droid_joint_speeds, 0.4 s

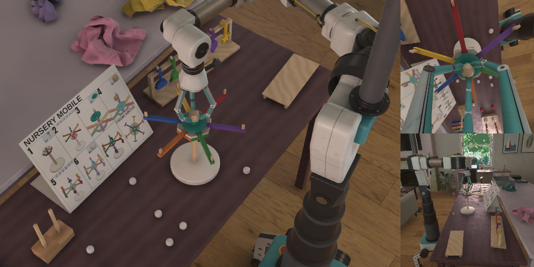R joints 91 30 -91 104 -90 89 125, 445 -19 255, 0 0 -100, -62 79 0, 23, tips 0 -16 198, 17 6 198, -14 13 198. Torso joints 406. Base. Camera -123 904 1574, 31 -52 -79, -86 -50 -1

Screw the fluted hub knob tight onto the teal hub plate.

[0.00, 0.00, 0.00, 0.00, -0.01, 0.00, 0.32, 0.81, 0.000, 0.002, 0.000, -0.003, 0.006, 0.000, -0.001, -0.003, 0.000, 0.000, 0.000, 0.000, 0.000]
